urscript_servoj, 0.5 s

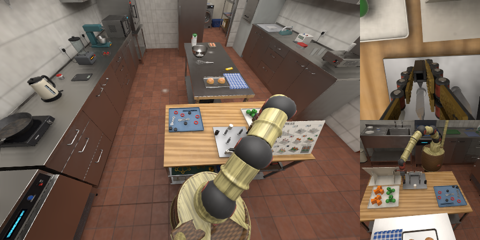R joints 66 47 21 64 1 47 -132, 326 -661 908, 1 0 -100, -91 41 0, 20. Torso joints 306. Base. Camera 45 150 1793, 57 -26 -78, -42 -91 0
servoj([1.1545, 0.8116, 0.3748, 1.1223, 0.0107, 0.8290, -2.3097])
rq_move(216)
set_torso([0.306])
set_base([0.000, 0.000, 0.0000])

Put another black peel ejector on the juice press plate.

servoj([1.1544, 0.8286, 0.3820, 1.1160, 0.0111, 0.8077, -2.3097])
rq_move(254)
set_base([0.000, 0.000, 0.0001])
